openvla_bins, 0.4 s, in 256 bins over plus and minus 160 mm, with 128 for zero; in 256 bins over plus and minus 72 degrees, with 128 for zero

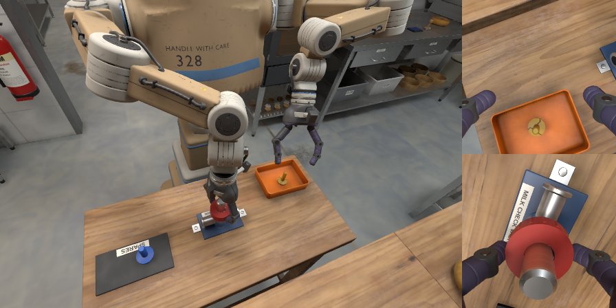R -28 149 615, -7 67 74, 65 59 -47, 51, tips 0 -34 146, 0 34 147. L 177 15 621, -5 97 26, -100 -3 -7, 80, tips 0 49 146, 0 -48 147. Base. Camera 627, 7 -67 -74

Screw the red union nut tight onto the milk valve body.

128 128 127 128 129 129 127 128 115 130 128 145 131 128 128 128 128 128 128 163 128 128 128 128 128 128 128 128 128
